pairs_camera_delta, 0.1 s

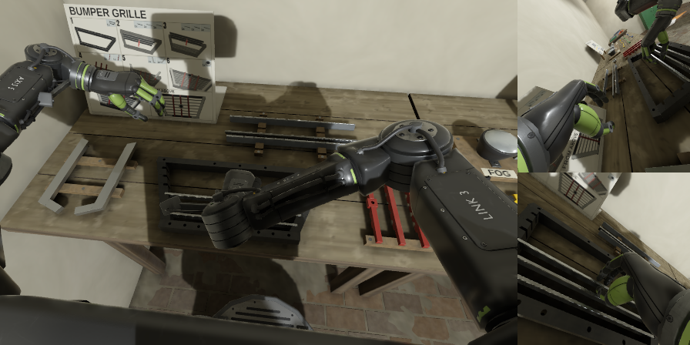R -56 64 583, -5 44 90, 12 -89 44, 8, tips 15 36 123, 24 59 125, 3 59 125, -10 43 56, -22 42 51. L -280 -154 628, 42 50 76, -91 28 31, 39, tips 15 -20 124, 24 -74 125, 7 -74 125, -10 -40 66, -22 -39 59. Base. Head 6 55. Camera 546, 0 -57 -82

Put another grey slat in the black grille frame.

R: position x=+0 y=-1 z=-1 grip=-1 thumb thumb_x=+0 thumb_y=+0 thumb_z=+0 index index_x=+0 index_y=-1 index_z=+0 middle middle_x=+0 middle_y=+0 middle_z=+0 ring ring_x=+0 ring_y=+0 ring_z=+0 little little_x=+1 little_y=-1 little_z=+1 | L: position x=+0 y=+0 z=+0 thumb thumb_x=+0 thumb_y=+0 thumb_z=+0 index index_x=+0 index_y=+0 index_z=+0 middle middle_x=+0 middle_y=+1 middle_z=+0 ring ring_x=+0 ring_y=+0 ring_z=+0 little little_x=+0 little_y=+0 little_z=+0 | base forward=+0 left=+0 turn_left=+0.0
